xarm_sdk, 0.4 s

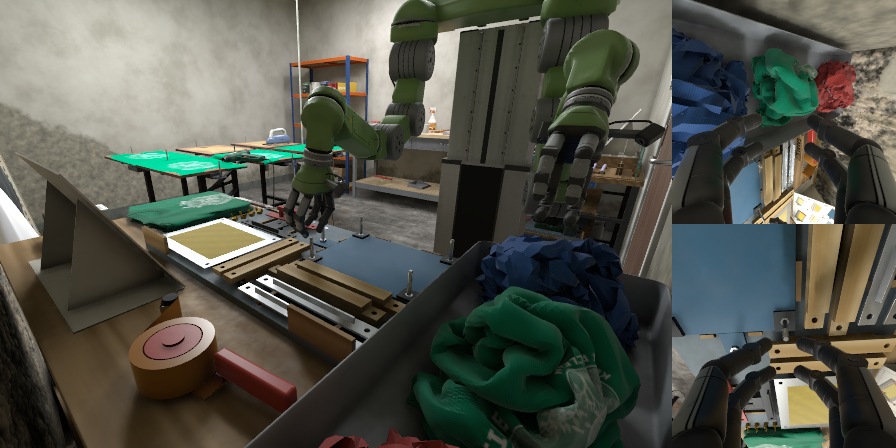R 569 -163 102, 1 -22 -97, 100 -1 1, 26, tips 19 -20 147, 18 22 147, -18 19 146, -18 -18 146. L 520 289 227, 64 1 -76, 76 1 65, 49, tips 18 33 146, 18 -32 146, -18 -32 146, -18 33 146. Base. Camera 1051 349 356, -71 -62 -33, -66 75 -1
right.set_servo_cartesian([568.8, -163.3, 102.3, 179.1, 12.9, 89.2])
right.set_gripper_position(175)
right.move_thumb(18.7, -20.0, 146.8)
right.move_index(18.4, 22.0, 146.8)
right.move_middle(-18.4, 18.9, 146.3)
right.move_ring(-18.4, -17.5, 146.2)
left.set_servo_cartesian([520.3, 289.1, 226.6, 139.8, -0.3, 90.7])
left.set_gripper_position(331)
left.move_thumb(18.4, 32.8, 146.4)
left.move_index(18.4, -32.2, 146.1)
left.move_middle(-18.4, -32.2, 146.1)
left.move_ring(-18.4, 33.0, 146.3)
base.move(0.0, 0.0, 0.0)

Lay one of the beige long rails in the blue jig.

right.set_servo_cartesian([576.3, -151.8, 105.6, 184.1, 10.1, 114.9])
right.set_gripper_position(262)
right.move_thumb(18.8, -27.3, 146.4)
right.move_index(18.4, 27.4, 146.7)
right.move_middle(-18.4, 27.8, 146.8)
right.move_ring(-18.4, -27.8, 146.3)
left.set_servo_cartesian([520.3, 289.2, 226.5, 139.8, -0.3, 90.7])
left.set_gripper_position(332)
left.move_thumb(18.4, 32.8, 146.5)
left.move_index(18.4, -32.6, 146.1)
left.move_middle(-18.4, -32.5, 146.1)
left.move_ring(-18.4, 33.3, 146.1)
